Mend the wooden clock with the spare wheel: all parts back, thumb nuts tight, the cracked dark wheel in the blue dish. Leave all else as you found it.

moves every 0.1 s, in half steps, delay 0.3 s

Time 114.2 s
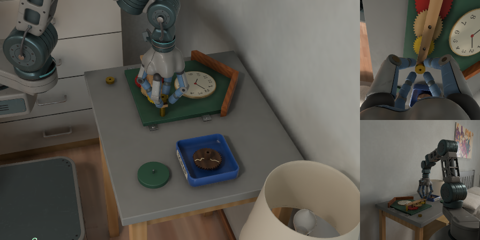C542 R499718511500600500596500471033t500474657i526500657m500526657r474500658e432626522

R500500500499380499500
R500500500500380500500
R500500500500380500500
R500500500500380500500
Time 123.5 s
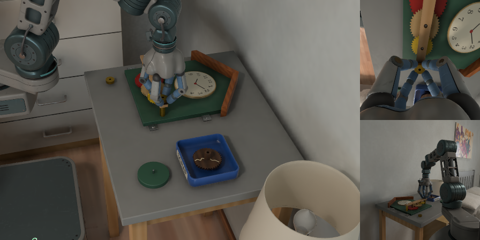C542 R499718511500600500589500454021t500479657i520500657m500519656r480500657e434626523

R500498500499620499500
R500498500500620500500
R500498500500622500500
R500498500500622500500i484501491m500485492r517501491
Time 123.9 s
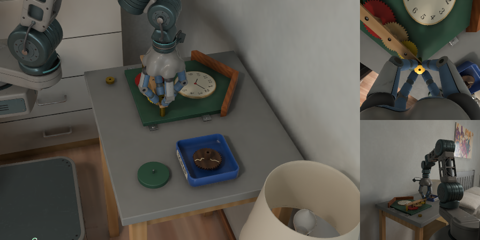C542 R499718511500600500520500402021t500479657i519500657m500519656r480500657e434625526

R500498500500620500500i484501491r517501491
R500498500500612500500t500508497i488501494m500488495r513501494
R500498500499576499500t500503499i496500498m500496498r505500498
R500498500499534499500t500499500i501500500m500501500r499500500
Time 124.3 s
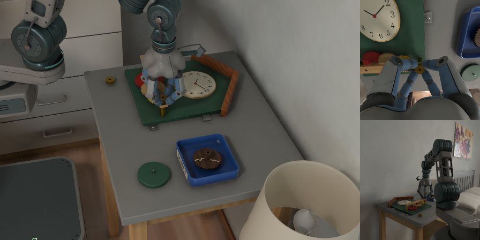C542 R499718511500600500437500422021t500480657i519500657m500519656r480500657e435625530

R500498500500506500500t500497500i503500500m500503500r497500500
R500500500499488501500t500496500i503500500m500503500r496500500
R500500500499446501500e497500486
R500500500500406500500i503500500m500502500
